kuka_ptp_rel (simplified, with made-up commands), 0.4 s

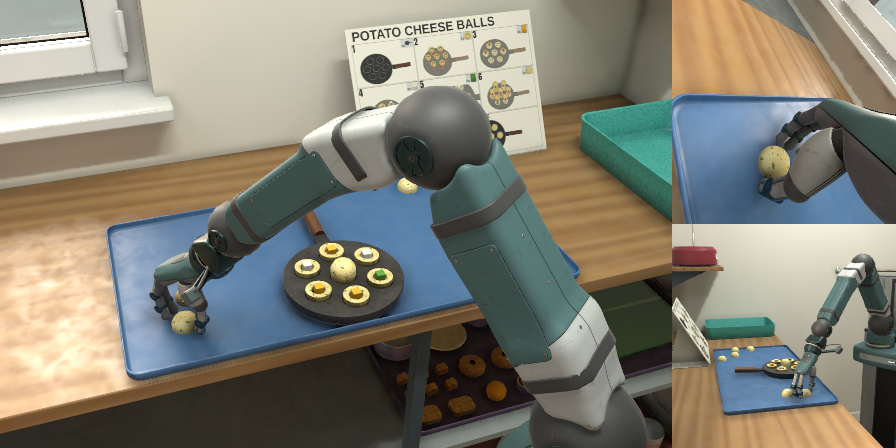R joints 2 30 105 8 0, 655 -5 18, 0 0 -100, 100 -3 0, 50, tips 15 14 124, 24 79 125, 7 79 125. Torso joints 490. Base. Camera -2 562 775, 46 -68 -57, -83 -56 1

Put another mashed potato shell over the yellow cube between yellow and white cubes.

GRIP(32.9)
SET_thumb({thumb_x 0.6, thumb_y 11.8, thumb_z -0.5})
SET_index({index_x 0.2, index_y -9.8, index_z 0.1})
SET_middle({middle_x 0.1, middle_y -8.9, middle_z -0.7})
